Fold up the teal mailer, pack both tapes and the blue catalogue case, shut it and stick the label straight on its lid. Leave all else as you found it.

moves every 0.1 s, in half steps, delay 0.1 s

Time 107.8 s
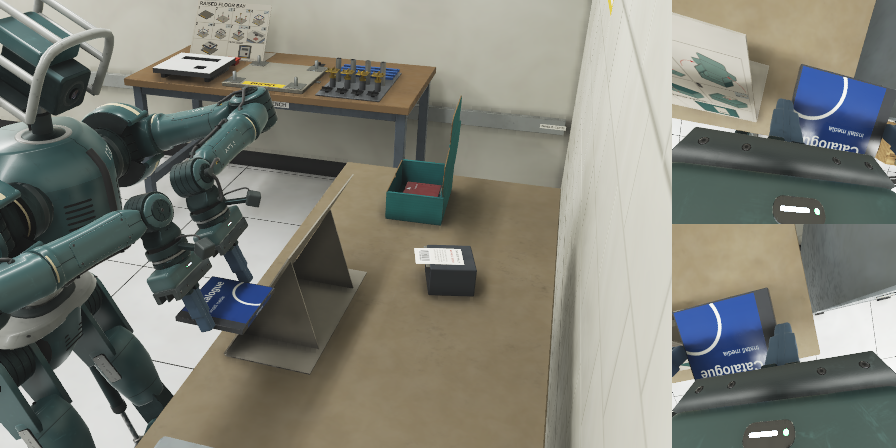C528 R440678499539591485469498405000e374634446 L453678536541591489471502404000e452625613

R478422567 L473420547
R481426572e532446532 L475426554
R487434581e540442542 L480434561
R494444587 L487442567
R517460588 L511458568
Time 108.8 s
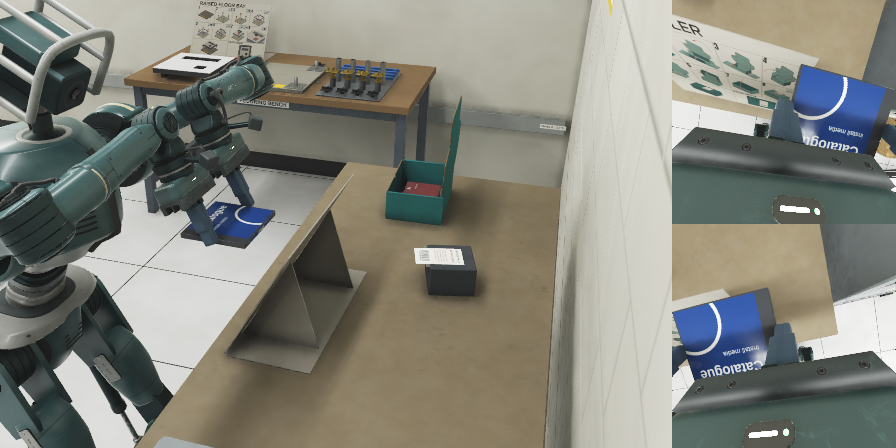C528 R440656526539591485469498405000e392615464 L453655563541591489471501404000e448616642

hold
hold
R502500511 B500501500
B501503500
B501505500
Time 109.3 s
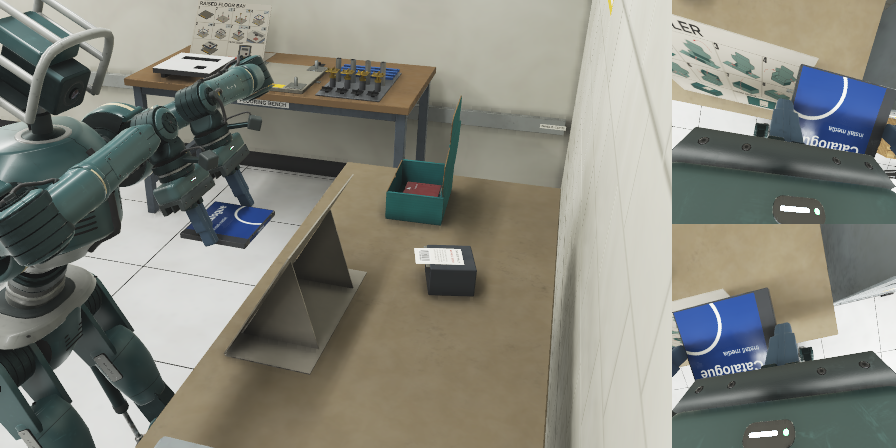C528 R440656526539591486469498405000e392615464 L453655563541591489471502404000e448616642

B501507500
R502498511 B501509500
B502511500
B502512501
B502514501
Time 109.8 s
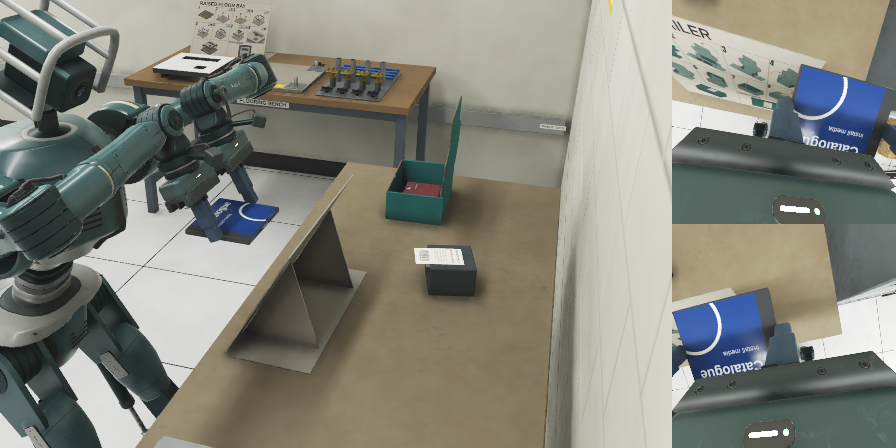C528 R442656530539591486469498405000e393615468 L455655568541591489471502404000e450616645

B502516501
B503517500
B503519500
B503521500
B503523501
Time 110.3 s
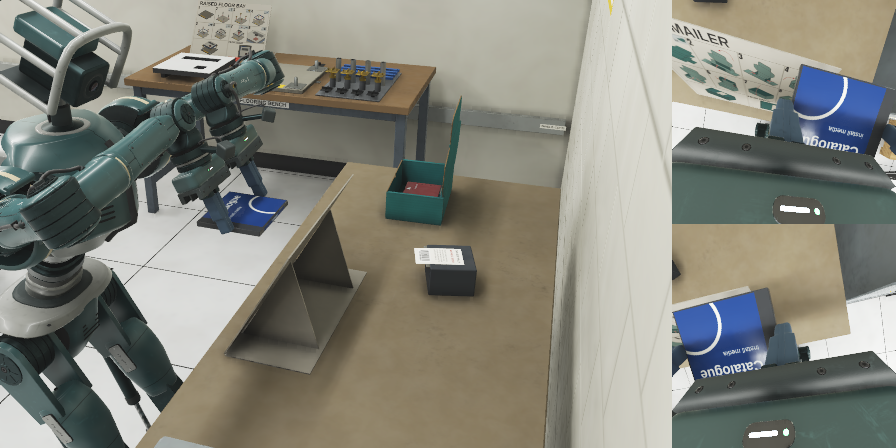C528 R446656539539591486469498405000e397615475 L459655576541591489472502404000e453616653

B503524501
B504525501
B504527500
B504528500
B504530501
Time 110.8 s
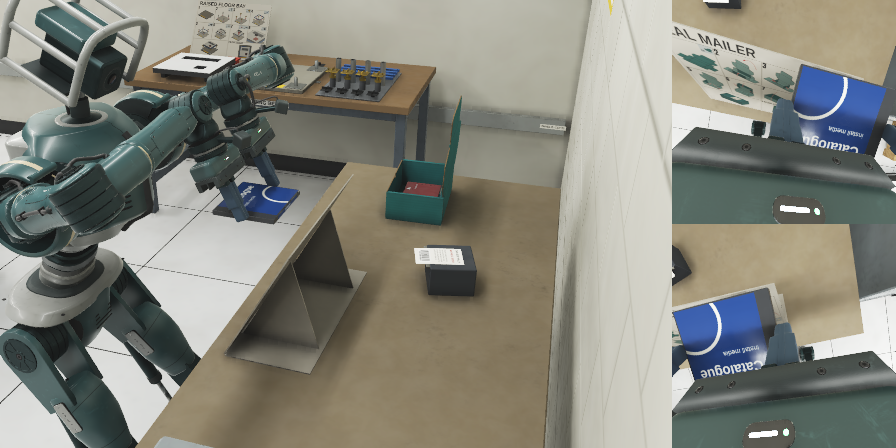C528 R452656551540591486470498405000e403615487 L465655588541591490472502404000e459616665

B505531501
B505533501
B505534501
B505535501
B506535501
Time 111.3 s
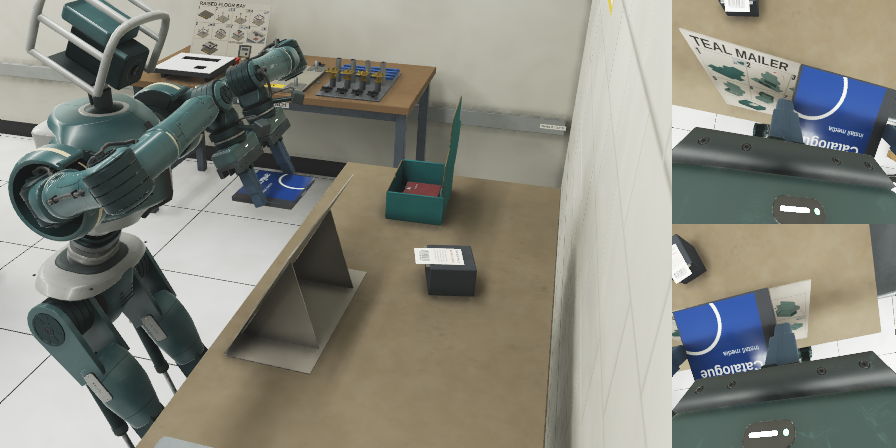C528 R459656567540591486470498405000e411615502 L472655604541591490472502404000e466616680

B506536501
B506538501
B505539501
B505539501
B506540501
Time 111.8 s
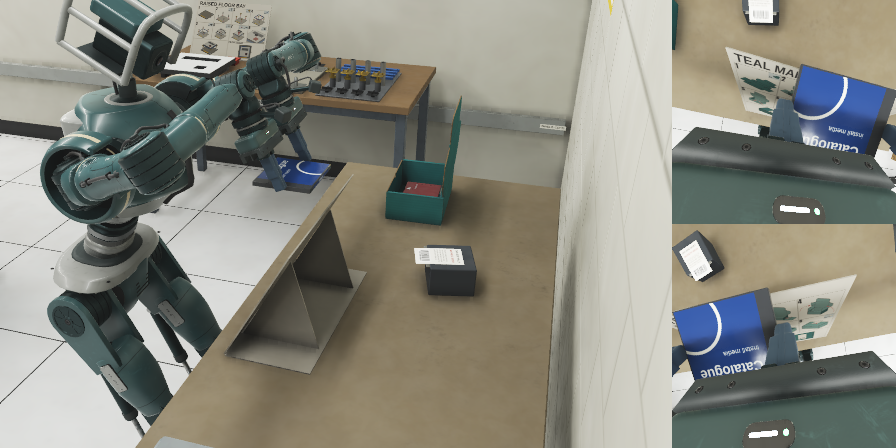C528 R468656585540591486470498405000e419615520 L480655622541591490473502404000e474616698

B506541501
B506541501
B506542501
B507542501
B507542501
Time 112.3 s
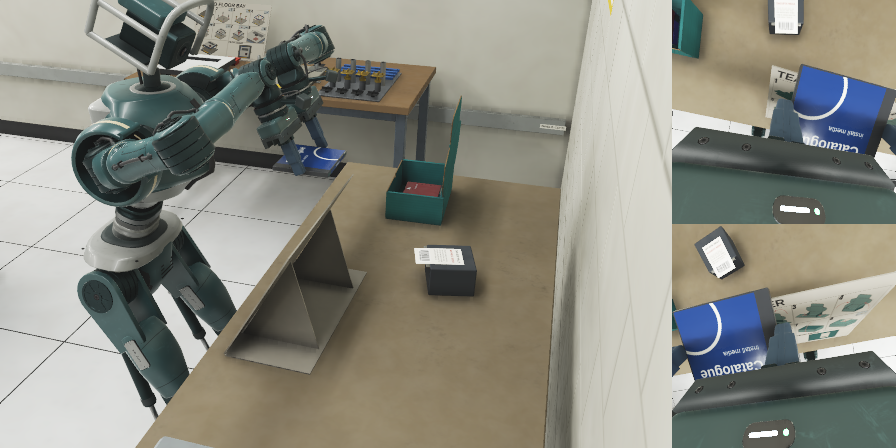C528 R477656605540591486471498404000e429615540 L490655642541591490473502404000e483616718

B506542501
B506543501
B506543501
B507543501
B506543501
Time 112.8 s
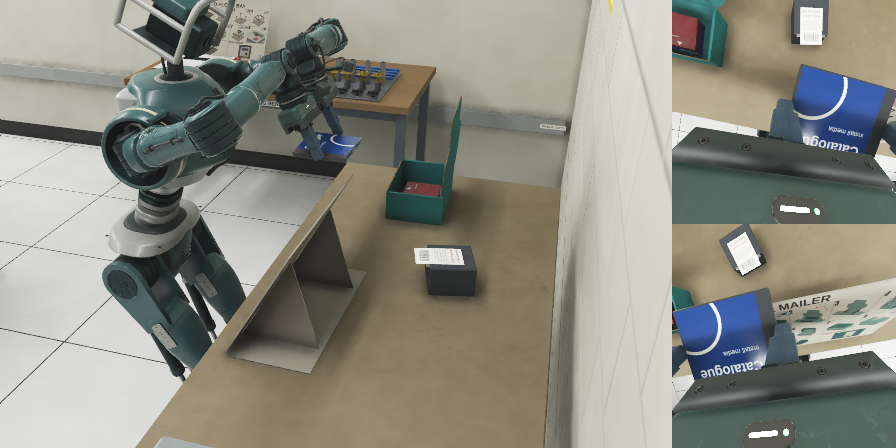C528 R487656625540591486471498404000e439615560 L499655663541591490473502404000e492616739

B506543501
B506542501
B507542501
B506541501
B506541501
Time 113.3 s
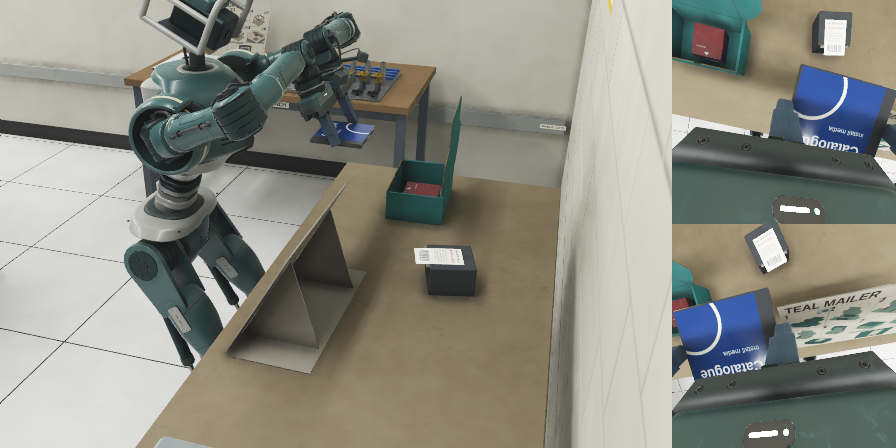C528 R497656646540591486471498404000e449615581 L509655683541591490474502404000e501616759

B506540501
B506540501
B506539501
B506538501
B505537501
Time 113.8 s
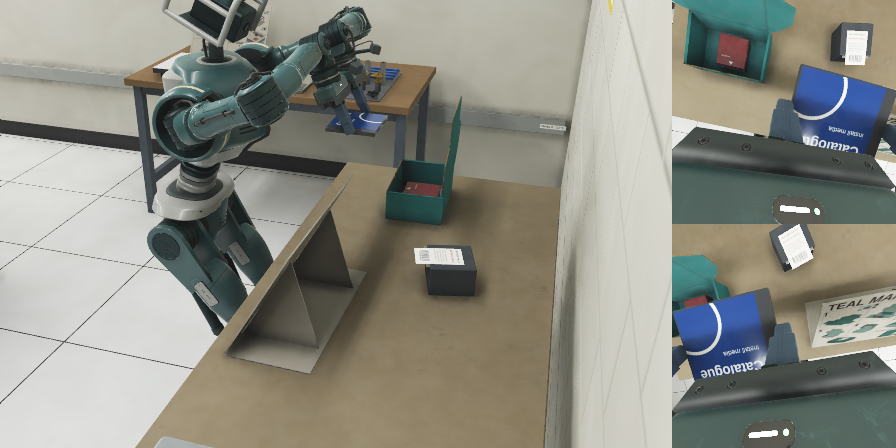C528 R506656665540591486472498404000e458615600 L517655703541591490474502403000e510616779

B505537501
B505536501
B505534501
B505533501
B505532501
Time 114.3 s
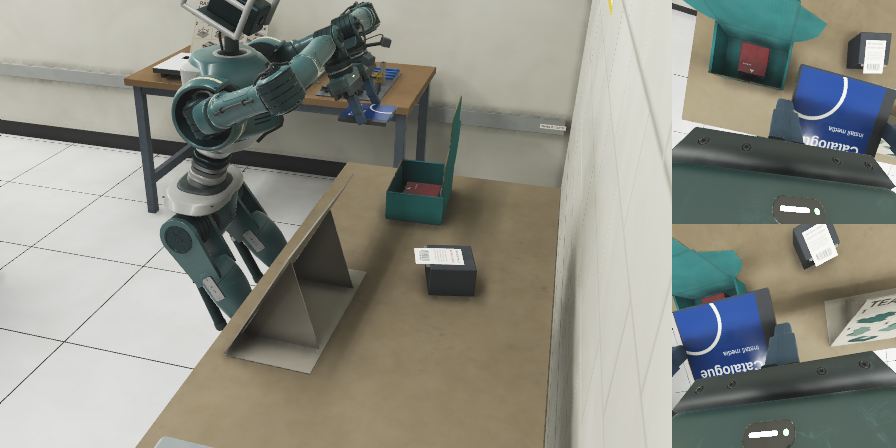C528 R513656683540591487472498404000e466615618 L525655720541591491474502403000e517616797

B505531500
B504529500
B504527501
B504526501
B504525501
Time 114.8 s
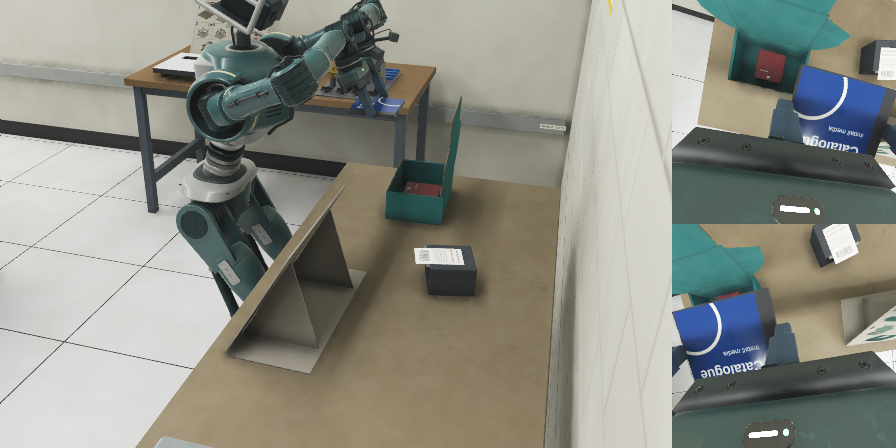C528 R520656697540591487472498404000e473615632 L531655735541591491475502403000e524616811

B503523500
B503522501
B503520500
B503518500
B502516500
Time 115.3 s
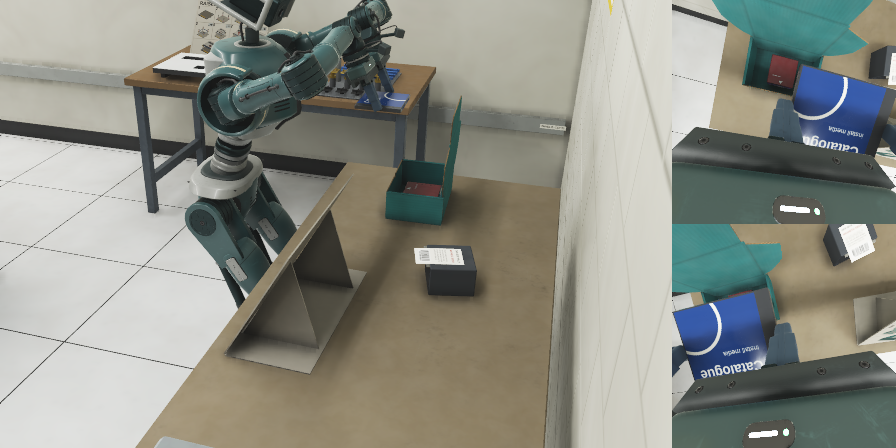C528 R525656708540591487472498404000e478615644 L536655746541591491475502403000e528616823

B502515501
B502513501
B502511500
B502510500
B501508500
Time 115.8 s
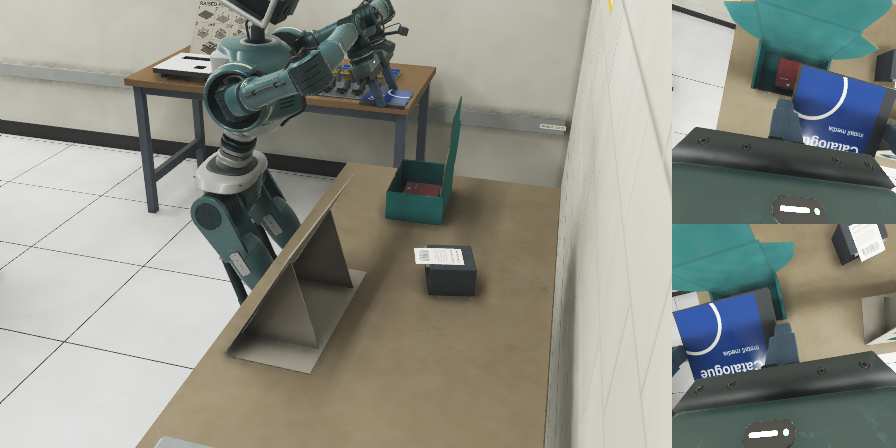C528 R528656715540591487473498404000e481615650 L539655752541591491475502403000e531616830

B501506500
B500504500
hold
hold
hold
hold
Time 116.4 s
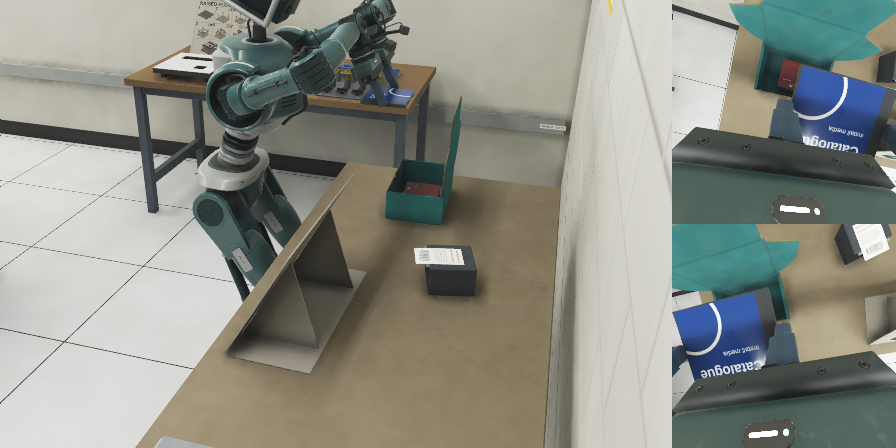C528 R528656717540591487473498404000e482615653 L540655754541591491475502403000e532616832

hold
R538508515 L532508495
R572520517 L566520497
R586542518 L580542498
R576556517 L570556498
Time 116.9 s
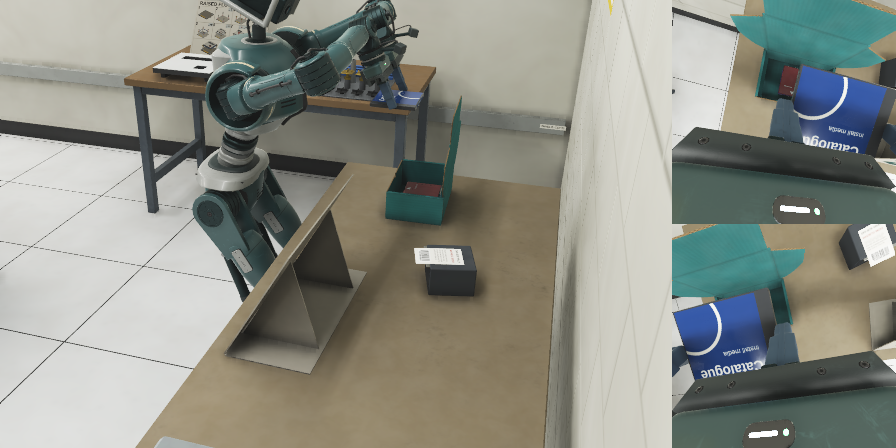C528 R537659718540591487472498404000e485617655 L549658755541591491475502403000e533618834

R560570516 L554568496
R552576516 L546576496
R544584514 L538584494e509538506
R536586514 L530588495
R528590513 L522588493
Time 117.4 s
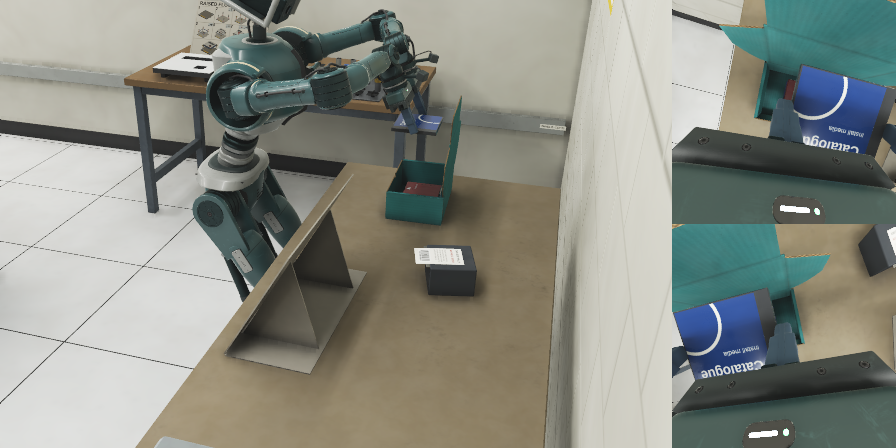C528 R551678719540591487473498404000e493627659 L563677756541591491475502403000e536629836

R524590512 L518590494
R522592513502498498500 L514592493
R518592512 L512592492
R514594511 L508592492e506542493
R510592510e507528506 L506590491e504540493
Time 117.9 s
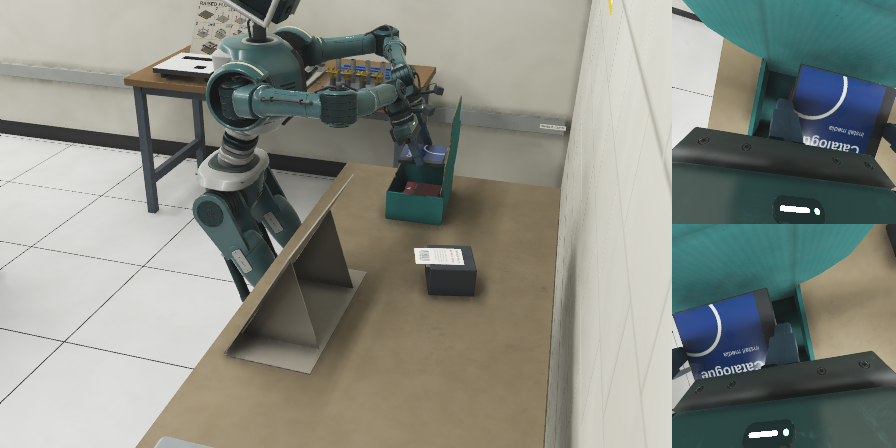C528 R557702719540591487472498404000e497639661 L568701757541591491475502403000e538641836

R506588512e510542510 L500588492e504542491
R504580511 L496582491e502542490
R502570511 L494568490
R500558510 L494556490
R500538510 L496538491
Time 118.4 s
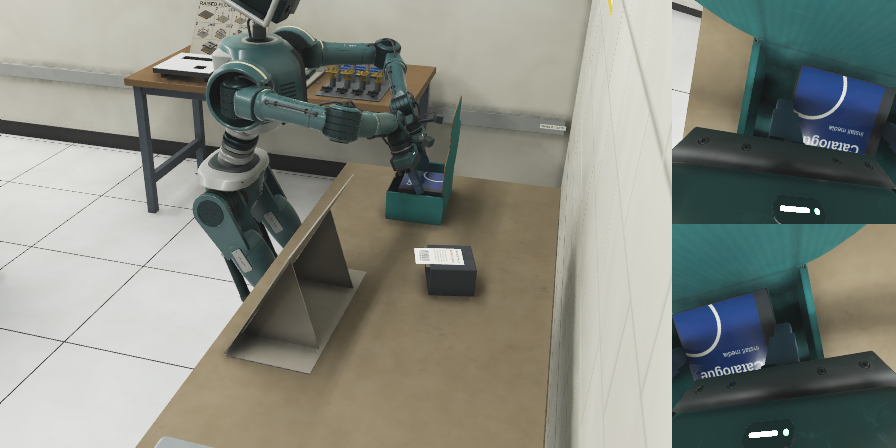C528 R558723719540591487473499404000e500649664 L569722757541591491475502403000e539651834

R500522508 L495522493
R498508498 L500508502
R494502488 L501502513
R497502487 L503502515
R497500493
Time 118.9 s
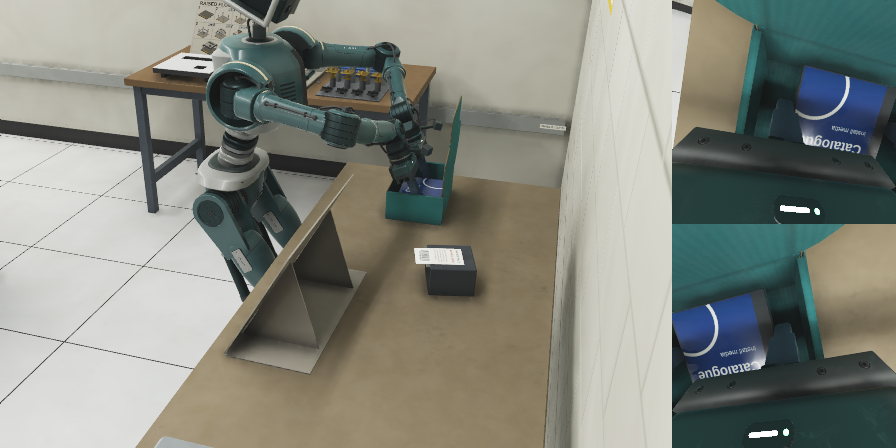C528 R557727718541591489473500404000e499652663 L569726759541591489474500403000e538654835

hold
hold
R500472500 L500474500
R502444500 L500444500e500468508
R502418500 L502418500e500454510
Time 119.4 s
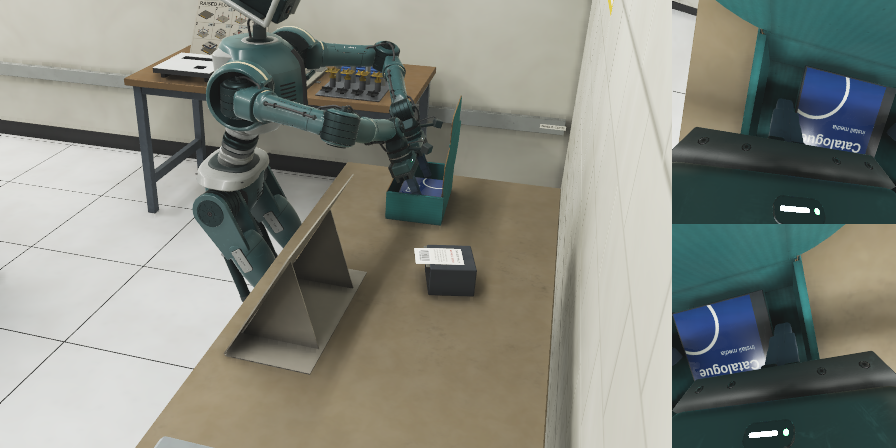C528 R557723718541591489474500404000e498651662 L569723759541591489474500403000e538654836

R498414500502502500536e495472495 L502412502500502500536e497454514
R499420496510512502500e487462485 L505422505499516504500e493460523
R500436490520522503500 L508442510498530508500
R504446484524528503500 L511458517496536507500
R502456482525528506500 L512468521494536507500
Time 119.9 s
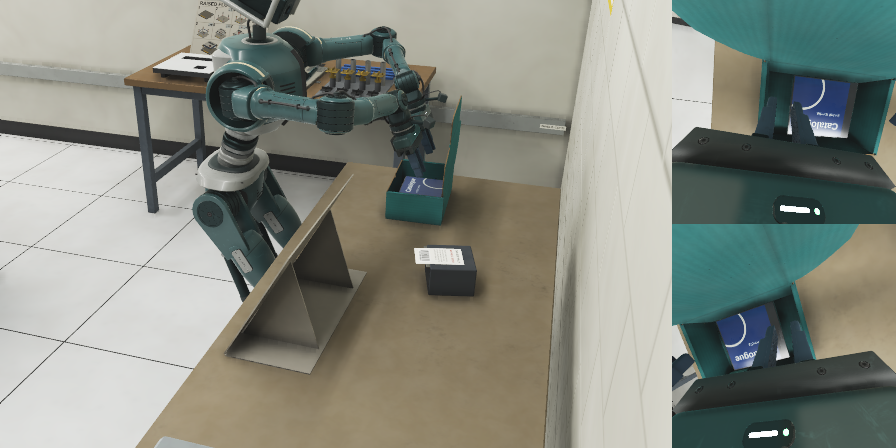C528 R557704716539592493464508407025e496642658 L570704761536592483461498408026e536643842

R503462480523530505500 L515474524492536506500
R503466478523530505500 L517478526493538505500
R503470476523530507500 L518482529493538503500
R503472476523530507500 L518482527491538502500
R503472476522530509500 L518484529491538502500
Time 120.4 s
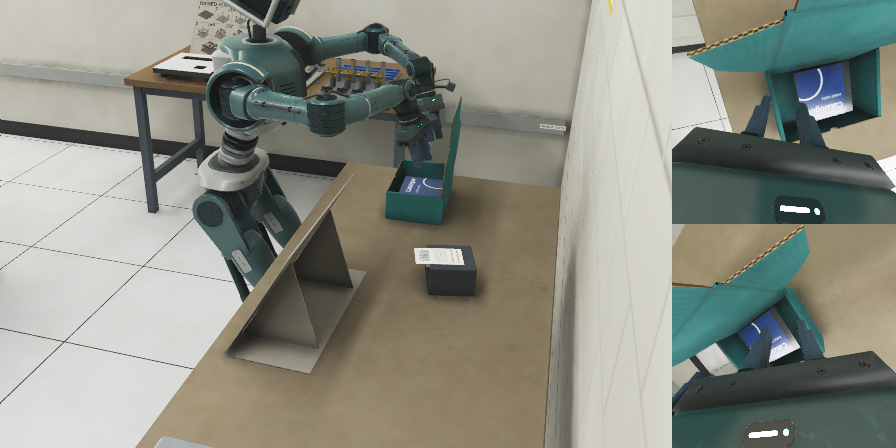C528 R558694711533594504440524424036e491641652 L574698767524591467433491426036e531643853

R505472477522528509500 L518486529489536502500
R507472477521528509500 L518488529490536500500
R507474477520530511500 L518486529488536497500
R507474477520530511500e498500498 L520486529488536497500e491506514
R509474478520530513500e493496494 L520486527486536497500e494506509
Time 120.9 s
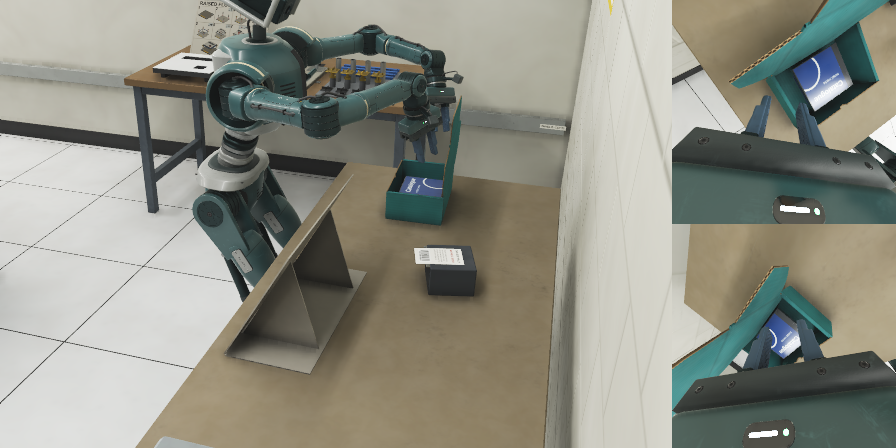C528 R559687705527595514420530448036e487640649 L579694775511587452413485453036e527646860

R510476476520530513500e497492497 L521486525486536497500
R512476476520530513500 L521486525485536494500
R511478478519530515500 L524486522483536494500
R513480478517530514500 L524486520483534494500
R516484477517528514500 L525486514483534492500
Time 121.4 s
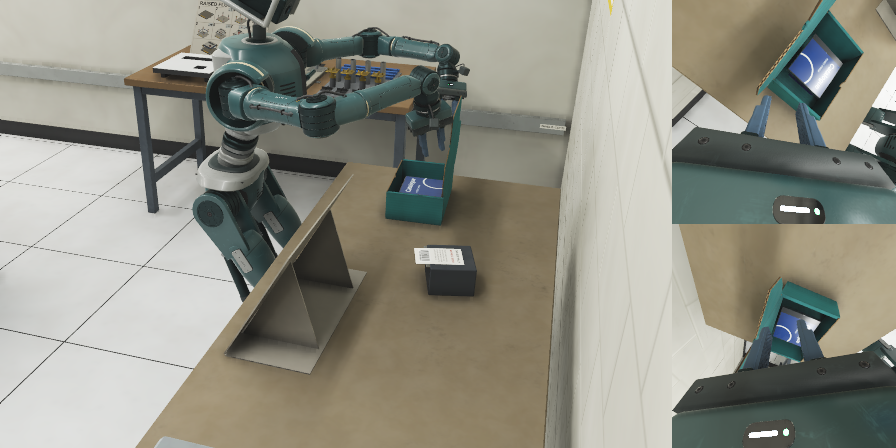C528 R562681699520595524406526477036e486640648 L585690781496580440402484485036e527649860

R516486477517528516500 L528486511481532492500
R516492477516530518500 L532486505481532492500
R516498477516530518500 L532488503481532492500
R516502477516528518500 L533486501479530491500
R514508476516528518500 L530486503479528491500
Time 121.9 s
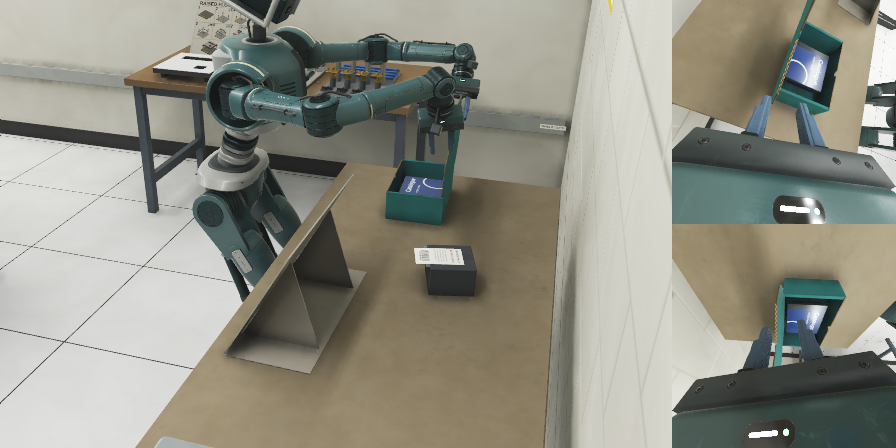C528 R566678693514593534401512506036e488640650 L592686784483569430402491516036e532652852

R509514479514528520500 L518490500487518493500
R506522483512526519500 L505502495495506497500
R505540503508518512500 L493520476
R507562522503508505486 L486542456500500500486e498518498
R507570530 L484548445e499518494
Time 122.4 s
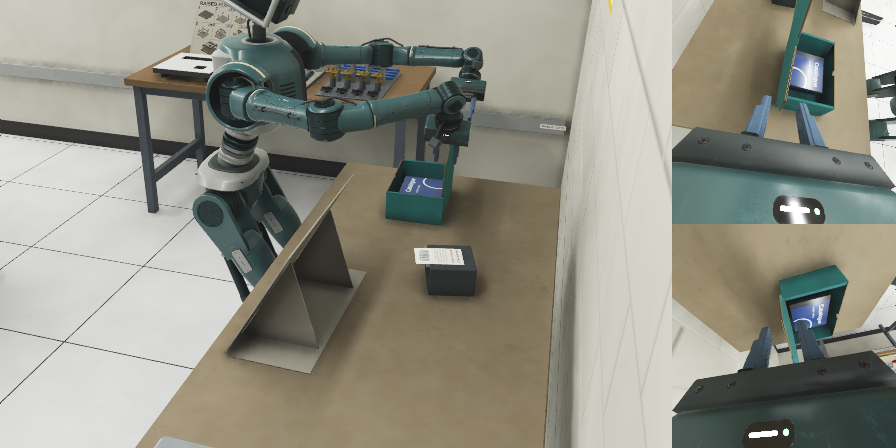C528 R568685690508591542404496527035e490643652 L594687780478564427404497527036e535654844

R506560526 L485542451e499518494
R502536517 L490526473e501512496
hold
L500500500
R500500498500500500478 L500500500500498500478
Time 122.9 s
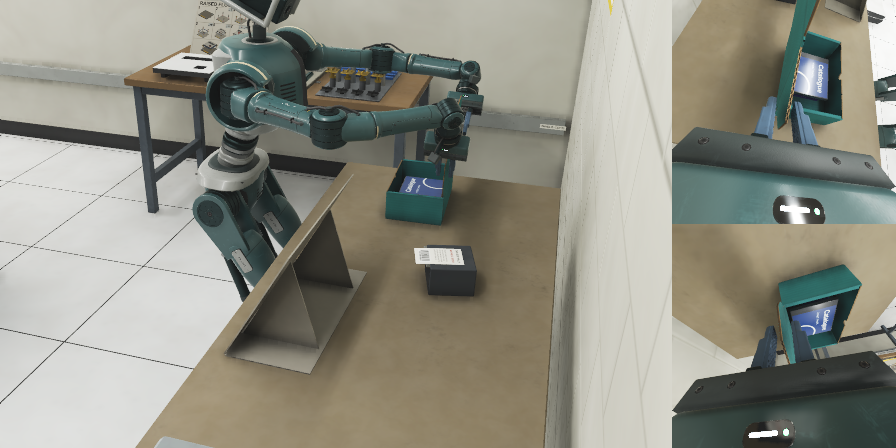C528 R569695695508591542404496527022e492649653 L592695772477564427404497527022e535658842

hold
L500500500500500500500
hold
hold
hold
R493498503500508498500 L496500501500492498500
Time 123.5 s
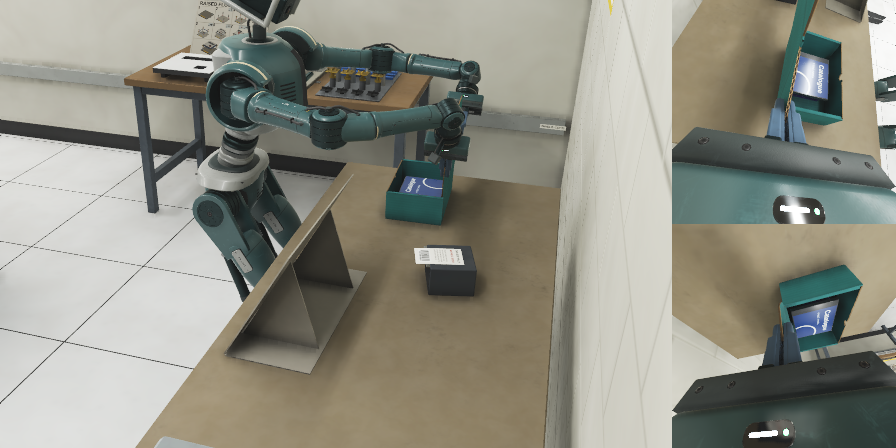C528 R570695695508591542404497527002e492649653 L592695772478564427404497526002e535658843

R489498504499516496500 L491500502499484496500
R487498505499520496500 L487500503499480496500
R488500506498522498500 L487500503499478496500
R488500506498528498500 L485500503500470498500
R486500507500536500500 L483500502500464500500
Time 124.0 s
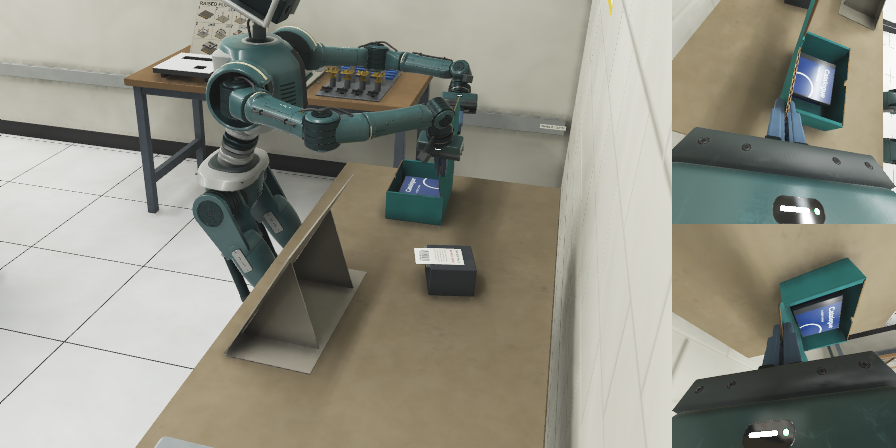C528 R567695695516591539408500539002e487648648 L590695773490564424401500513002e531658852

R486500509500540500500 L482500500500460500500
R488500509500542502500 L484500498502460500500e469482544
R490500510500542502500 L482500496502460500500e473478537
R490500510500542502500 L482500496502460500500e479474528
R489500512500542500500 L483502494502458500500
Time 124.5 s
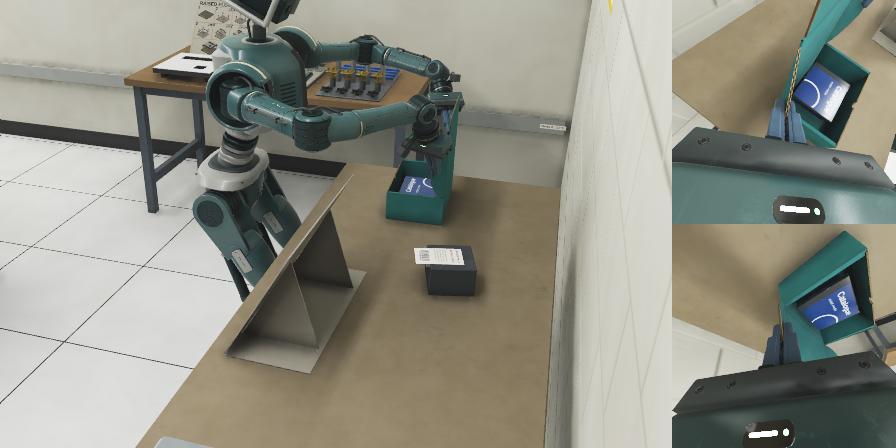C528 R564695698529591531427500568002e482646644 L586695773517564425402500478002e522655865

R491500512500544500500 L483502492502460500500
R493500513500544502500 L483502492502460500500
R493500513500542502500e508478508 L486502491502460502500
R493500515500542502500e512480511 L486502491502460502500
R494500515500542502500 L488502489502460502500
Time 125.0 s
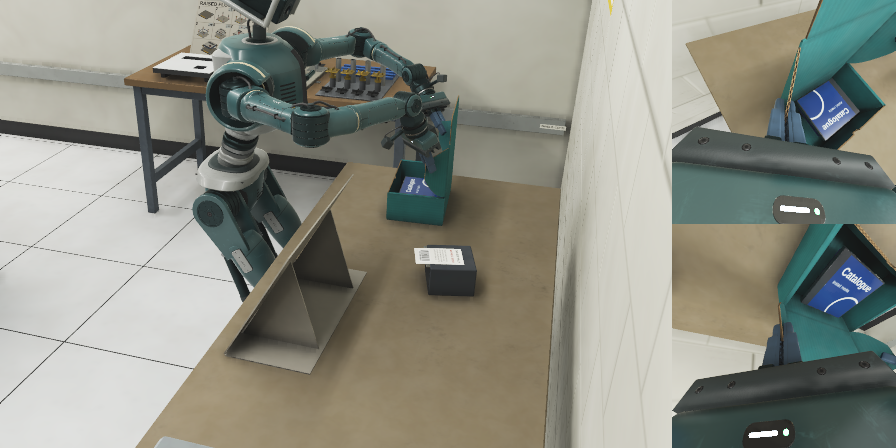C528 R561695701538590519457500590002e481643643 L582695771543564436417500444002e519650869

R496500516500542500500 L489502487502460500500
R496500516500542500500 L491502488502460500500
R498500516500542500500 L491502488502458500500
R500498516500542502500 L493500486502458502500
R500498516500542502500 L493500486502458502500
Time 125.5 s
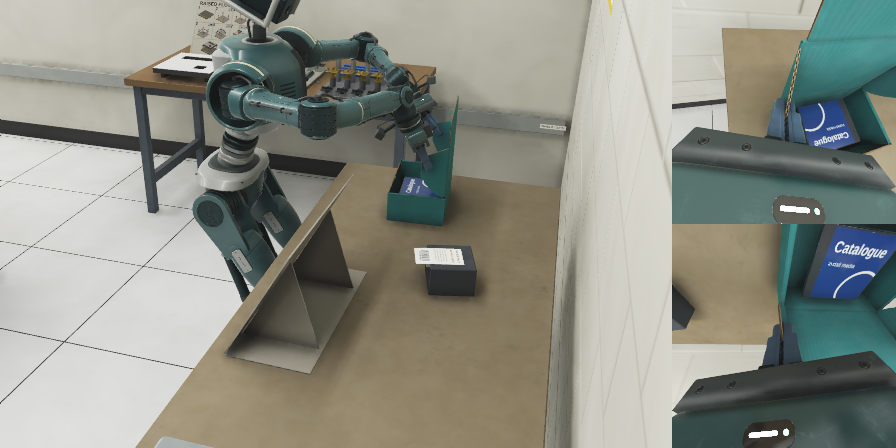C528 R560695706543590503492500600002e486640648 L578695768564564456443500418002e523654864

R501500515500542500500 L495502487500460500500
R503500515500542500500 L495502485500460500500
R503500515498540498500 L495502487500462498500e534510434
R493506513497530487500 L487508493497472487500e520512455
R484512509494518474500 L480514499493484476500
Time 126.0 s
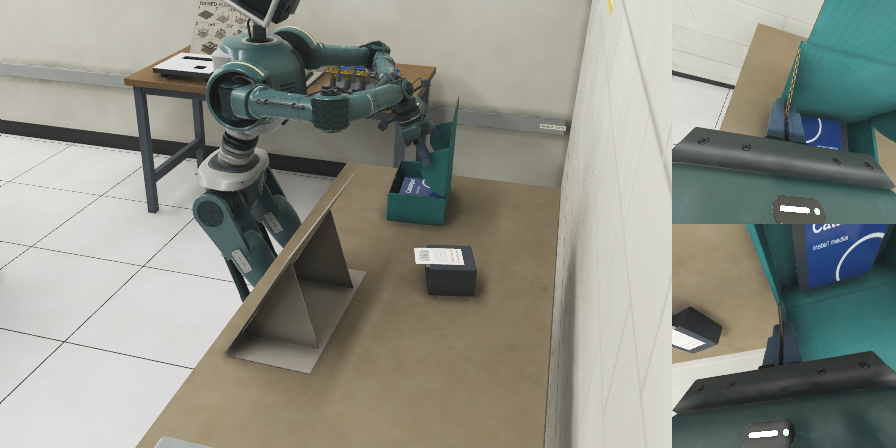C528 R560695710541590488529500596002e494639656 L577695764575564482477500403002e533657849

R476516507491508469500 L476518507491492469500
R476516505491504469500e497504495 L478520507491496469500
R476518505489502469500 L479522510491498469500
R479520503489502469500 L479524510493500470500
R479522503489498469500 L481526510493502468500
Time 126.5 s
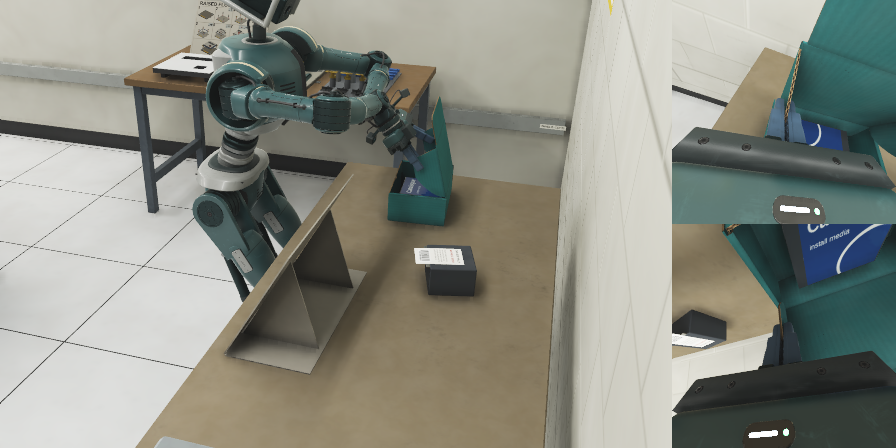C528 R555700712562576479535497593002e493641656 L571698764590540483483497401002e532665847

R481522502488496471500 L483526511495504470500
R487512501492496482500 L490518508498504483500
R496504499 Le500498500
hold
hold
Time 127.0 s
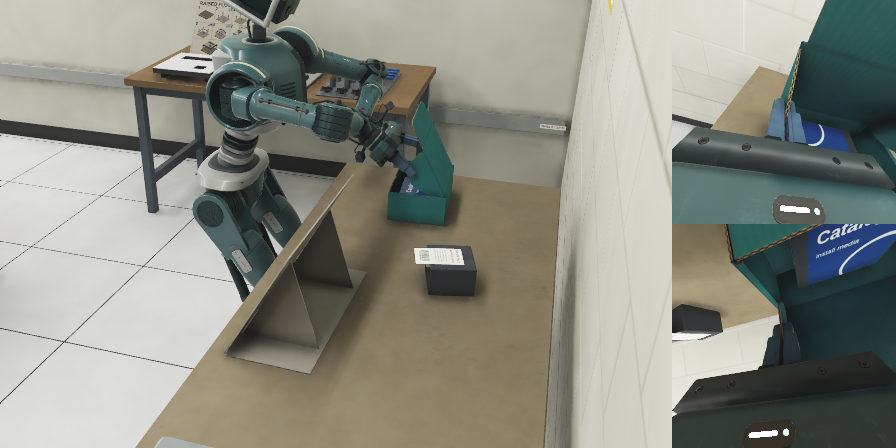C528 R551704713576560477532496595002e494646656 L568702766596520479479497402002e529671848

R498496498498498500512 L499504504500498500500
R492488498498494502514
R470472507 L500504502
R449456517498496502540e497472497
R448448523492490508540e500456508
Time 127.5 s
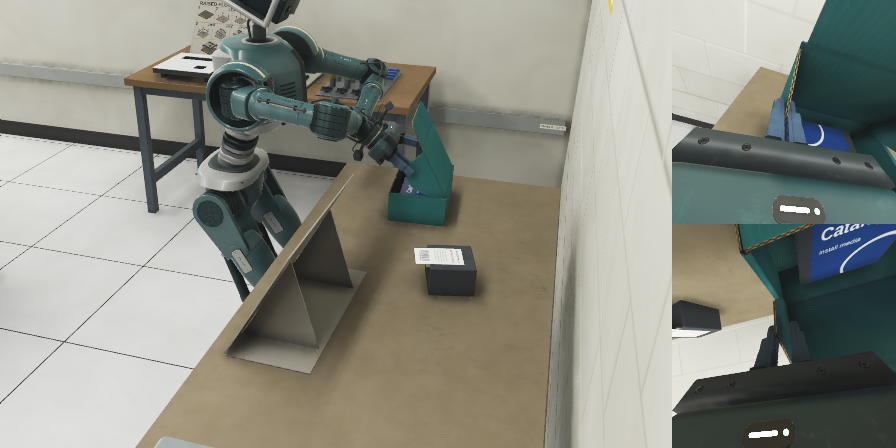C528 R549701713577561478529498596016e493644654 L567702766596520480480497402002e529671848

R462448522484484517535
R476450523481480522500
R486452524480478524500
R492452525480476524500
R499452524480474524500
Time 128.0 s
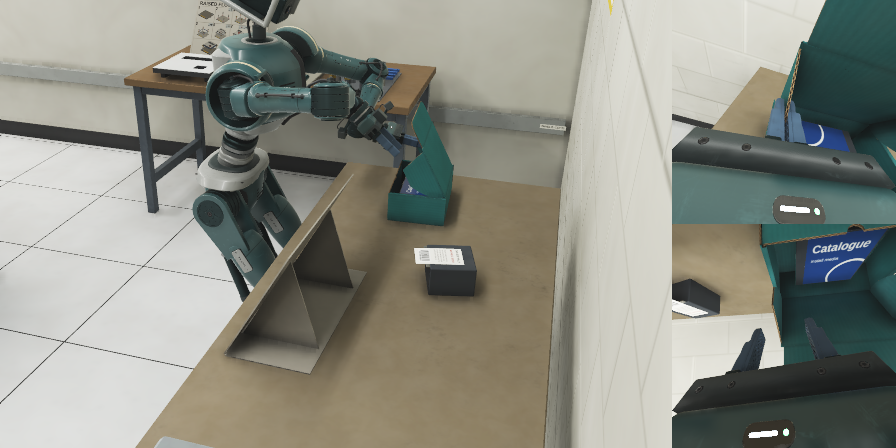C528 R540688718571568480514513598060e492632656 L567702766596520479480497402002e529671848

R503452523482474523500
R505452524482474523500
R507454524482474523500e497460520
R511456523485472521500e497464520
R515460522487472522500
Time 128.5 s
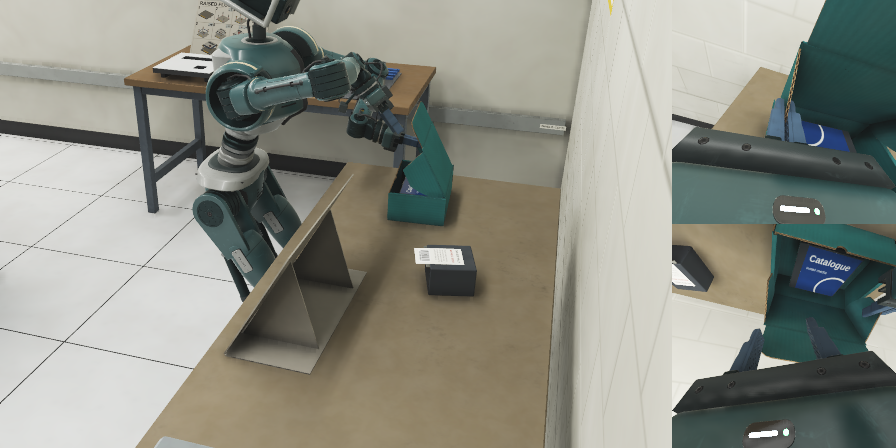C528 R540675724560578483487530594060e492621661 L567703766596520479480497402002e529671848

R520462521487470522500
R527468518487470520500
R533472518487470520500
R537476517487470520500
R540478515487468520500
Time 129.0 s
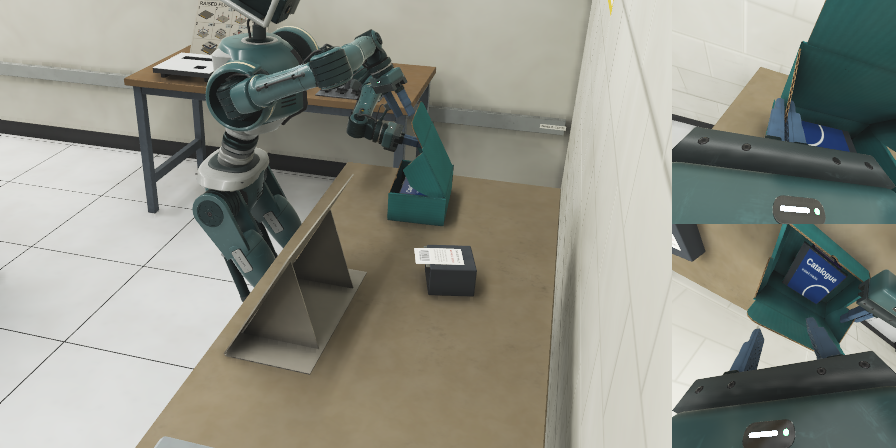C528 R546666730548587487458536583060e493616666 L567702766596520479480497402002e529671848

R540482513490468518500
R542486514492468519500
R542490516492468519500
R542492516492468519500
R542498516494466519500
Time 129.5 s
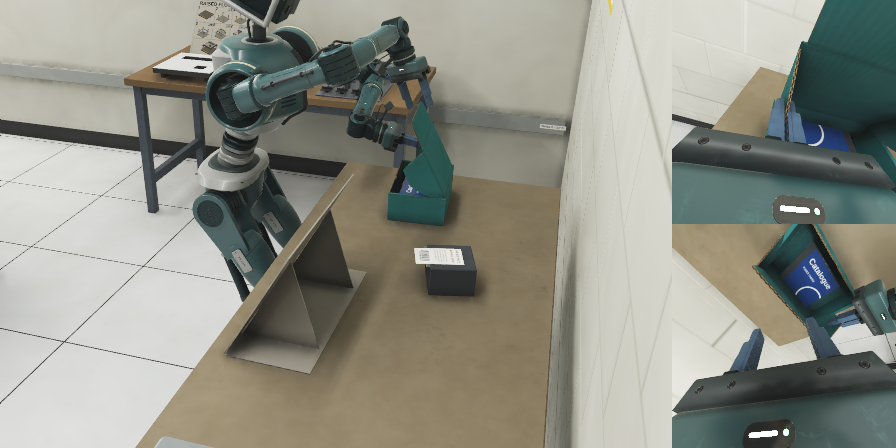C528 R556661734535593491431533564060e498617674 L567702766596520479480497402002e529671848

R540504515496466518500
R535514516496466518500
R531522517496466518500
R526530520496466516500
R520534519499468514500
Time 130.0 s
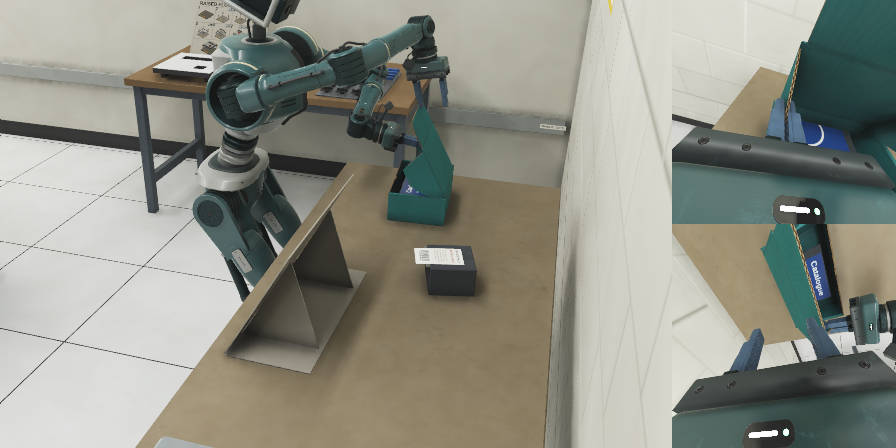C528 R566663738521598495410522538060e504621686 L567703766596520479480497402002e529671848

R511522513498480510500
R505508505499492504500
hold
hold
R483510502
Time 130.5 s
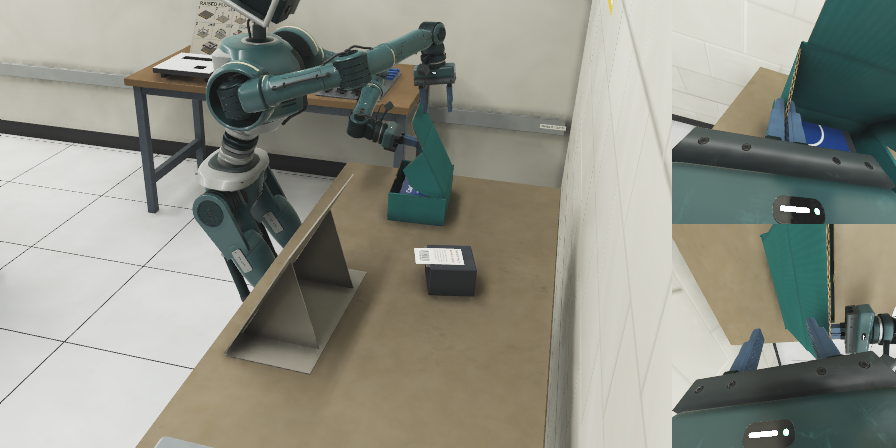C528 R569668741515599496404515524060e506625691 L567703766596520479480497402002e529671848

R468520507
R461528509
R467534511
R472544508
R480554506
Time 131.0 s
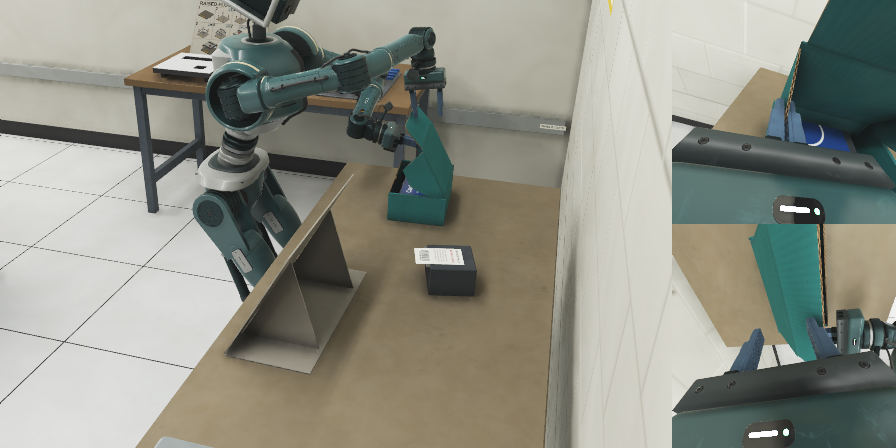C528 R562672742515599496404516524060e506626686 L567703766596519479479497402002e529672848

R495560503
R508560500
R517554496 L500502500499500504500
R520544494498500498480
R515534495 L500504500
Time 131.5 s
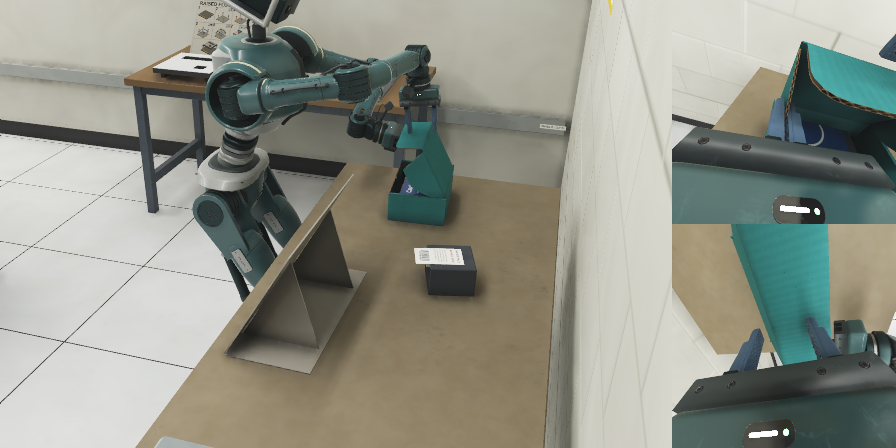C528 R560685743514599497404514524061e507632684 L568702766596520480480498402002e529671848

R507526497498502498478 L498504500500500502512
R506518499 L492502500
R506516499 L483498502500500502511
R509514498 L457490509
L438486519
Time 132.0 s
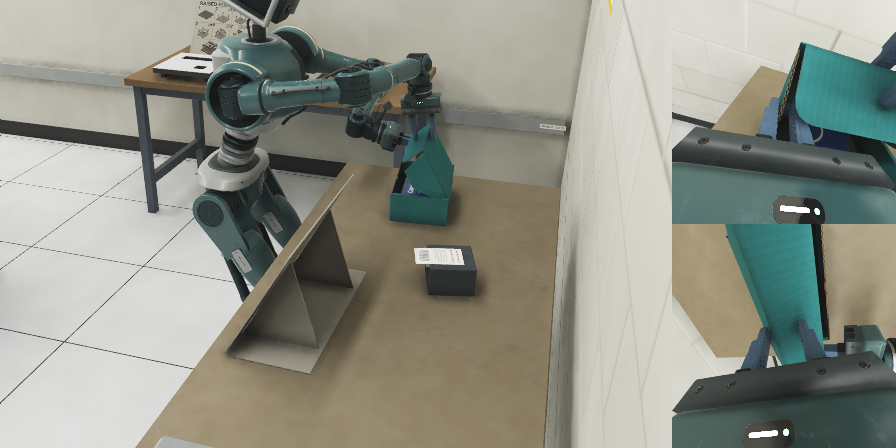C528 R561690742515599496404515524040e507634685 L566702766596521480480498402016e529672848

R502514498 L460488540e484494533
R496516501 L503496560e474472562
R489524502500500498500 L544500568e465460574
R485534503499500496500 L564502562e464458568
R481540504498500491500 L567502546
